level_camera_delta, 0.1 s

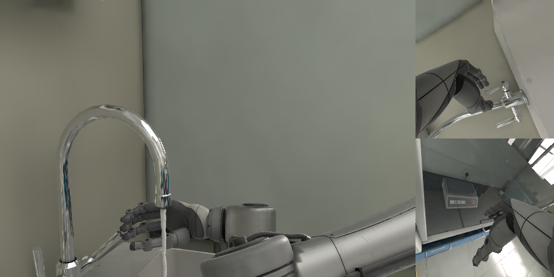R 659 3 1095, 0 100 0, -45 0 89, 104, tips 9 -10 133, 25 112 135, 7 113 135, -11 113 131. L -142 307 752, -89 15 -43, 45 15 -88, 39, tips 14 -23 134, 25 -76 135, 6 -79 135, -12 -79 131. Camera 1267, 0 15 99, 100 0 0

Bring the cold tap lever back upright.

R500500500500500500500 L514511491500500500501t500500500i500498500m500500500
